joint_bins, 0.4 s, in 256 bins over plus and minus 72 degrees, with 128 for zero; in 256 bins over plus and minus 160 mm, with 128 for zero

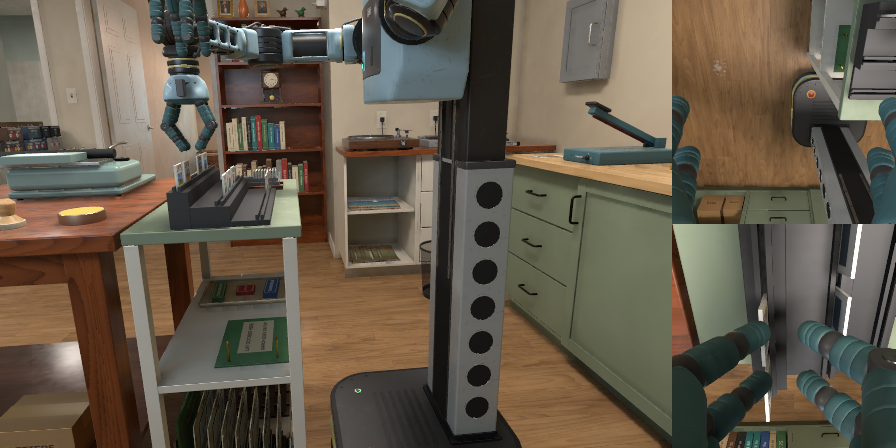R joints 89 7 -89 74 -91 91 66, 494 25 956, -1 0 -100, -100 0 1, 16, tips 19 -16 131, 19 16 131, -19 16 131, -19 -16 131. L joints 121 60 -100 105 -71 103 -44, 438 270 1114, 0 0 -100, 0 -100 0, 112, tips 19 66 131, 19 -66 131, -19 -66 131, -19 66 131. Torso joints 694. Base. Camera 293 964 1005, -9 -97 -24, -99 10 -2

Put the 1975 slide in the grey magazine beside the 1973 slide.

126 104 127 96 126 126 119 37 128 128 128 128 128 128 128 128 128 128 128 128 128 128 128 128 128 128 128 255 128 128 128 128 128 128 128 128 128 128 128 128 128 128 128 128
